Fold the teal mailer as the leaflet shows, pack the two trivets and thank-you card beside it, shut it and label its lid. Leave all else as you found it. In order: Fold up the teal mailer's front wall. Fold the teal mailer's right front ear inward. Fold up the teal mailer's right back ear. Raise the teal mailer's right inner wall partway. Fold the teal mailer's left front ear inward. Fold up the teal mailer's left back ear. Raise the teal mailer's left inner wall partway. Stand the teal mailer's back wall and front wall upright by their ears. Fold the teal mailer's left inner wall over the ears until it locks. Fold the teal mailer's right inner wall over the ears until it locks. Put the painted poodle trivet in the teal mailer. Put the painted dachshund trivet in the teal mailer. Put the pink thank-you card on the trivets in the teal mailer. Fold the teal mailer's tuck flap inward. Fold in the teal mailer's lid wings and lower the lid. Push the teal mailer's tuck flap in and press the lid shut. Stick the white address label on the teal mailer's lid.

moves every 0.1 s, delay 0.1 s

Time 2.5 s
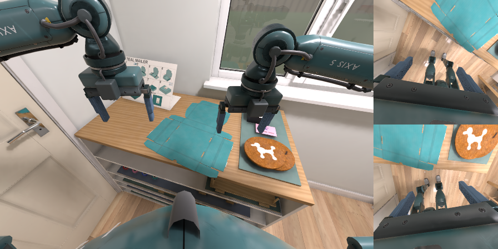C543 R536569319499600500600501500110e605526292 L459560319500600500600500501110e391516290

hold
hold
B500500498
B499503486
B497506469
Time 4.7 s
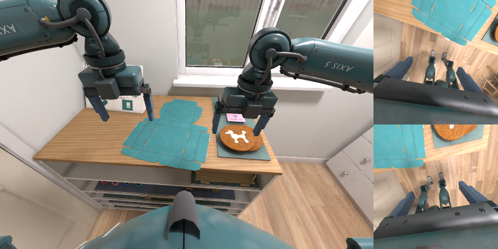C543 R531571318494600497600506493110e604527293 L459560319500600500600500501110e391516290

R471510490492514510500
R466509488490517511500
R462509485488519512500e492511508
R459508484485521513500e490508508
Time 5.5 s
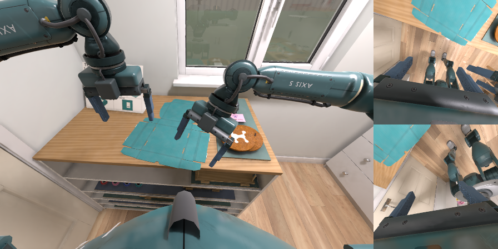C543 R499577306454585474573520435110e597534300 L459560319500600500600500501110e391516290

R450495480467531509500e486517509
R450492482463531508500e484517509
R451489484458532507500
R453487488456531506500
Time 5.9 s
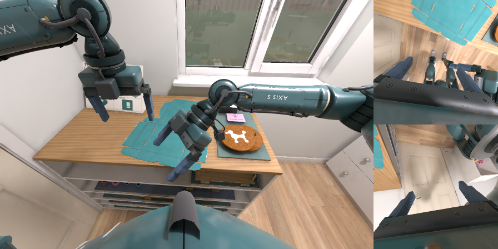C543 R478574299430562463537486408110e591540304 L459559319500600500600500501110e391515290

R455486491453531504500
R458487495450529503500
R461488500448527502500
R465491504447526501500e484524502
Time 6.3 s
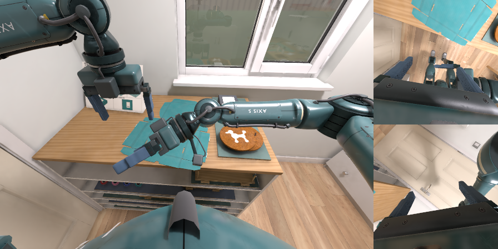C543 R460568296411530465502427431110e584548307 L459559319500600500600500501110e391516290

R468493508447525500500e484523501
R471496510446523501500
R473500512446522502500
R475503514447521503500
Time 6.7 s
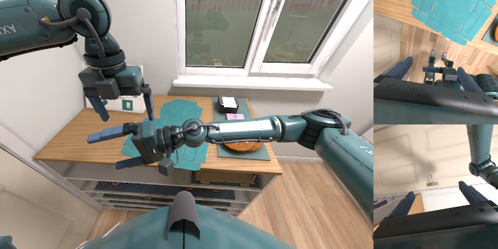C543 R447566299402507483492400504110e577558307 L459560319500600500600500501110e391516290

R478506514449519503500e481523497
R482509513451518503500e481522496
R486511512453517504500e483518496
R495507512459516502500e490503501
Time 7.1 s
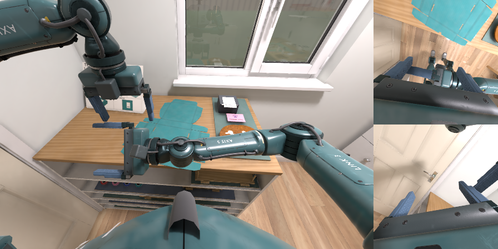C543 R438569305400499508507429571110e569567306 L459560319500600500600500501110e391516290

R505500513468514499500e497484507
R512498512474513497500e503472510
R514501511477513496500e503471509
R514504509481512495500e502477506
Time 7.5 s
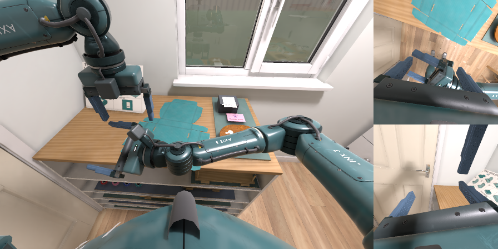C543 R440570310404508527523468592110e567564308 L459559319500600500600500501110e391516290

R514505507484511495500e502479505
R513505506487510496500e502482504
R511505504491508497500e501485503
R509504503493506498500e501488502
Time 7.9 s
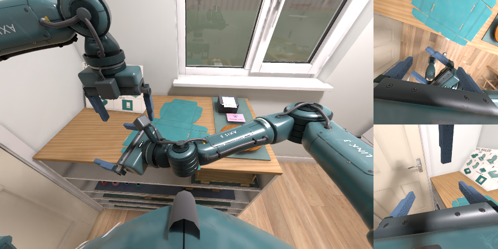C543 R446572313410521538536487592110e568555310 L459560319500600500600500501110e391516290

R506502502496504498500e500493501
R502501501498501499500e500498500
Re500499500
R500500500500500500500
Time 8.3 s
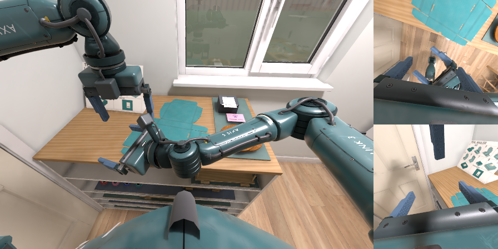C543 R448573313412524541540492591110e568552311 L459560319500600500600500501110e391516290

hold
hold
L501500500
L505500499499498498500
L512499497498495494500
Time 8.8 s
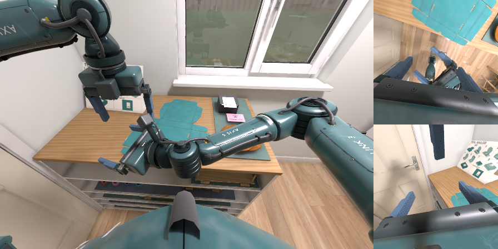C543 R448573313412524541540492591110e568551311 L459560319500600500600500501110e391516290

L519497496496491489500e500501500
L527494494493488485500e501499500
L535490493491484482500e502499501
L542484492488481479500e502500502
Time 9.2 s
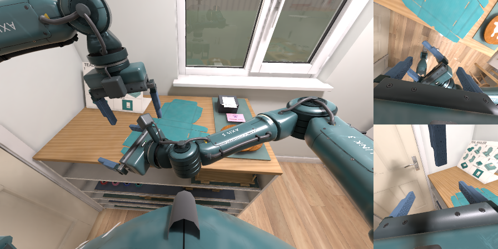C543 R448573313412524541540492591110e568551311 L466558318514599495598486513110e391516291

L547477492484477476500e501502502
L550469493479473473500e501503502
L550467497474472471500e500508503
L547466504470472470500e499513504
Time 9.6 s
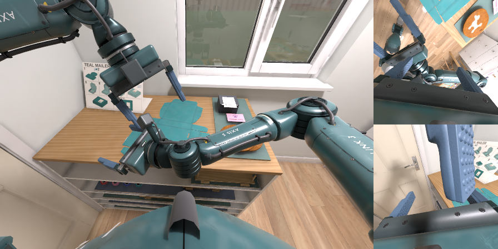C543 R448573313412524541540491591110e568551311 L485549315549586484579464549110e392516292

L543465514467471469500e499517505
L536461524463470469500e499519505
L527459536458469469500e499522505
L517461548455468469500e498524504
